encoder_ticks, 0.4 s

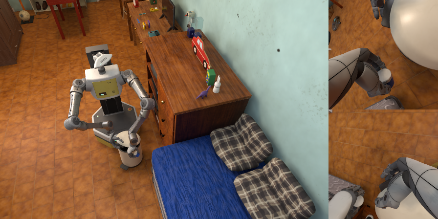R joints 80 30 -126 118 14 -60 -106, 532 12 474, 55 69 -47, 9 -60 -79, 60, tips 12 13 134, 25 88 136, 7 90 135, -11 90 131. L joints 85 33 -124 91 73 -27 -3, 638 137 413, 15 45 -88, -8 89 45, 38, tips 14 -21 134, 25 -76 135, 7 -76 135, -11 -70 131. Torso joints 415. Camera 1747 93 2315, -63 19 -76, 29 96 0
2958,2394,619,3392,2206,1369,842,60,12,13,134,25,88,136,7,90,135,-11,90,131,3012,2425,638,3080,2883,1746,2012,38,14,-21,134,25,-76,135,7,-76,135,-11,-70,131,415

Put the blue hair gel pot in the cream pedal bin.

3082,2344,643,3525,2324,1301,813,59,12,13,134,25,88,136,6,89,135,-11,89,131,3012,2426,638,3081,2882,1746,2013,23,14,-36,131,24,-67,134,6,-71,134,-11,-71,131,415
